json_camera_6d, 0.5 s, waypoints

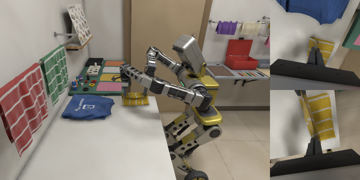R 76 21 1314, -19 87 46, -4 -48 88, 3. L -74 31 1306, -2 88 48, -3 -48 88, 4. Base. Camera 1526, 2 -88 -48
{"right": {"position": [0.076, 0.021, 1.314], "rotation": [-0.981, -0.153, -0.122, -0.035, -0.475, 0.879], "gripper": 0.003}, "left": {"position": [-0.074, 0.031, 1.306], "rotation": [-0.999, -0.005, -0.037, -0.030, -0.480, 0.877], "gripper": 0.004}, "base": [0.000, 0.000, 0.000]}

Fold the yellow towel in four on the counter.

{"right": {"position": [0.073, 0.029, 1.363], "rotation": [-0.981, -0.152, -0.122, -0.035, -0.477, 0.878], "gripper": 0.001}, "left": {"position": [-0.077, 0.037, 1.349], "rotation": [-0.999, -0.008, -0.039, -0.030, -0.480, 0.877], "gripper": 0.000}, "base": [0.000, 0.000, 0.000]}
